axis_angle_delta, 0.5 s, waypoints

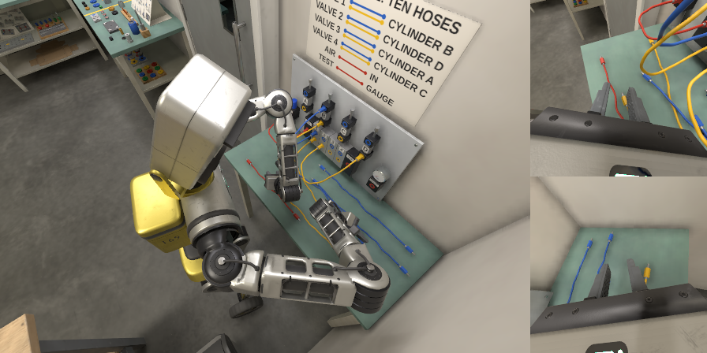R 471 -247 126, 52 -59 -62, -79 -61 -8, 31. L 304 143 122, 2 80 -60, 95 -20 -25, 31. Base. Camera 110 -379 986, 16 51 -84, 93 -37 -5

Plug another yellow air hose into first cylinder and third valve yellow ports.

right position: -3.5 -4.2 -7.8; rotation: -0.10 0.17 -0.98 22.8
left position: 1.4 1.5 -7.3; rotation: 0.01 -0.46 0.89 31.1
base: 0.0 0.0 0.0
